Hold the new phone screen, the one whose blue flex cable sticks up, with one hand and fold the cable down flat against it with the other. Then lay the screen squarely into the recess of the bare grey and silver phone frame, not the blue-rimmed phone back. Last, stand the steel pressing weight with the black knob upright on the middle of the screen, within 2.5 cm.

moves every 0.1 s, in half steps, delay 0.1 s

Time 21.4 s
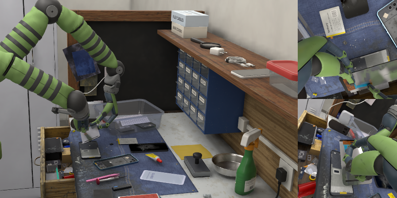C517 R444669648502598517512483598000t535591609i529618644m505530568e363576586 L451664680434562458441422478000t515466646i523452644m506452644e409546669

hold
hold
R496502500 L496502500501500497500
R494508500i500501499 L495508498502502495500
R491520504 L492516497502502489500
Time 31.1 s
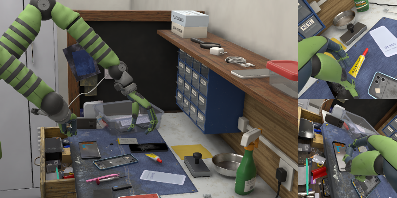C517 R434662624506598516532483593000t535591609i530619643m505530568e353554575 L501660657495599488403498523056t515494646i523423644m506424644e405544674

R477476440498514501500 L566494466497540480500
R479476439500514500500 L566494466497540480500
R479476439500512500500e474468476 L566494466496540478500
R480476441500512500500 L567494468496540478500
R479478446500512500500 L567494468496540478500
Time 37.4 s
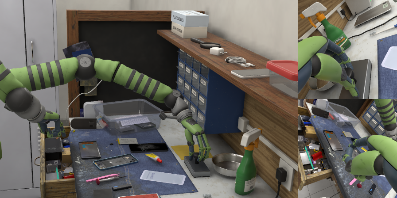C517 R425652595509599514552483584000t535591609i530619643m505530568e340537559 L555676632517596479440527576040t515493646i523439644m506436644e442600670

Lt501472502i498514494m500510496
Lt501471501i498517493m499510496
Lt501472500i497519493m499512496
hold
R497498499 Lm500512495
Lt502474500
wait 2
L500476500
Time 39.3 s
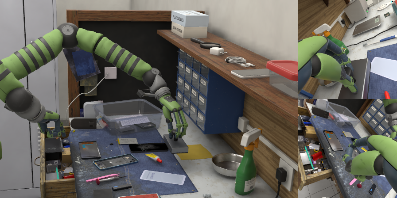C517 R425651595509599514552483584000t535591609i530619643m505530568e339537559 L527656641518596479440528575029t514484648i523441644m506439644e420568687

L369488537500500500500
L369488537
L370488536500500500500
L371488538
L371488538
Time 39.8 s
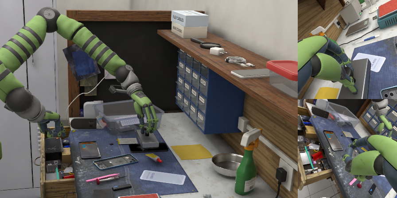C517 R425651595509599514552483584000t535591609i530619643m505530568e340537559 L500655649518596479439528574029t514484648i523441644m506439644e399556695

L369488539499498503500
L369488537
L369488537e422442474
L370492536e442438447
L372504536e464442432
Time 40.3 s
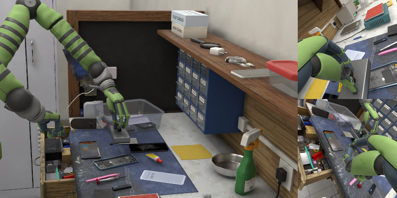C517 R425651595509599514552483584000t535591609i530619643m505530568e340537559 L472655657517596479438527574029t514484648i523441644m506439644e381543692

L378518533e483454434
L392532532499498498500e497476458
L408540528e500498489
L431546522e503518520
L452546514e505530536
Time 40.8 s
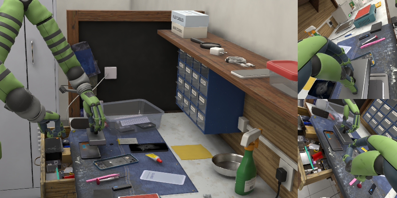C517 R425651595509599514552483584000t535591609i530619643m505530568e340537559 L451664663518596479438528573029t514484648i523441644m506439645e378537685

L471538507e508530538
L480524503t503476499i498517493m500511495e506524528
L488508502e505516513
Le503508501
hold
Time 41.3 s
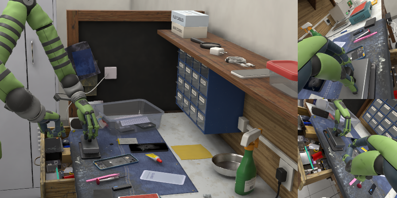C517 R425652595509599514552483584000t535591609i530619643m505530568e340537559 L447671665518596479438528573029t515484648i524440644m506439645e379542692

hold
hold
L496494500
L494500500
L494502500
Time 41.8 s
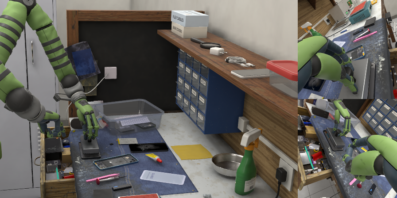C517 R425651595509599514552483584000t535591609i530619643m505530568e340537559 L447672665518596479438527573029t515484648i524440644m506439645e379542692

L494502500
L496500500
L496498500
L496496500
hold
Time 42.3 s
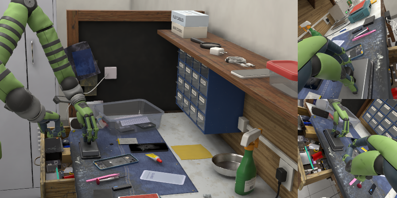C517 R425651595509599514552483584000t535591609i530619643m505530568e340537559 L447674665518596479438528573029t515484647i524440644m506439645e379544694

hold
L496490501
hold
Lt502478500
L497490499
L496488500
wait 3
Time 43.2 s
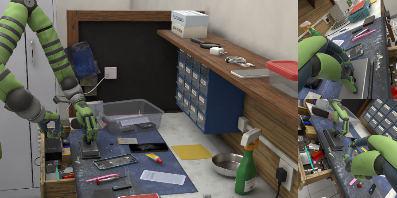C517 R425651595509599514552483584000t535591609i530619643m505530568e340537559 L446674665518596479438527573029t515484648i524440644m506439645e379543694

Lt503479500i496516494
L497498499t501490500i498508497m500506497
Lt499500500i501500500m500499500
Lt499501500i501499500
Lt500502500m500499499
Lt500502500i500499499m500499499
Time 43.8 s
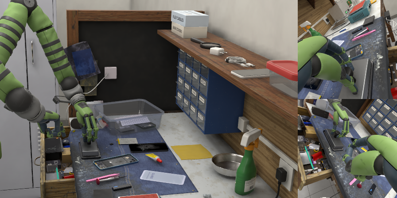C517 R425651595509599514552483584000t535591609i530619643m505530568e340537559 L446674665518596479438527573033t514485648i525438644m506436646e379544694

Lt500504500i500497499m500498499
Lt501511498i500487499m500490498
Lt501514498i499486500m500488498
Lt501514497i499491500
Lt501510497i499499500m500498500
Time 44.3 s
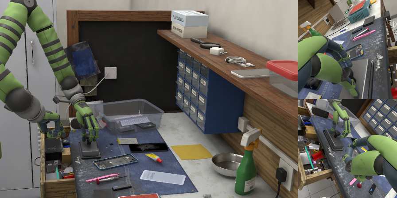C517 R425651595509599514552483584000t535591609i530619643m505530568e340537559 L446673665518596479438528573057t515496646i524424644m506424644e379543694

L498492501t501508497m500502500
L497480499
L497456499i500501500
L499432496t499498500
L503410501t499495501
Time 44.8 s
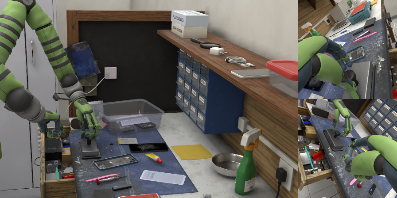C517 R425651595509599514552483584000t535591609i530619643m505530568e340537559 L446667665518596479438528573060t516500645i523426644m506425644e378538687

L510396505t499493501
L519396512t500494501
L529402515
L532418516t500498500
L530432517
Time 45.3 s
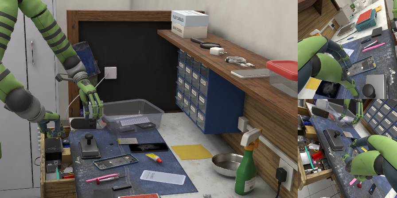C517 R425651595509599514552483584000t535591609i530619643m505530568e340537559 L451647667518596479438528573052t515493646i523426644m506425644e376528668

L525450514
L519464510
L510478505
hold
hold
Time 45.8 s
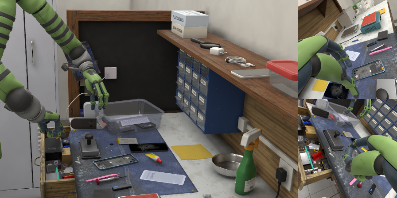C517 R425651595509599514552483584000t535591609i530619643m505530568e340537559 L455640669518596479438528573051t515492646i523426644m506425644e375527665

hold
hold
hold
hold
hold
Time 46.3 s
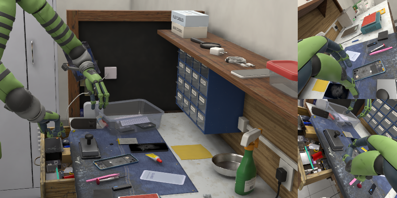C517 R425651595509599514552483584000t535591609i530619643m505530568e340537559 L455639669518596479438528573051t515492646i523426644m506425644e375527665

hold
hold
hold
hold
hold
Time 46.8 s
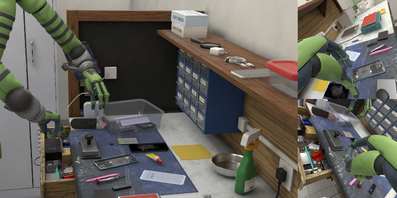C517 R425651595509599514552483584000t535591609i530619643m505530568e340537559 L455639669518596479438528573051t515492646i523426644m506425644e375527665

done
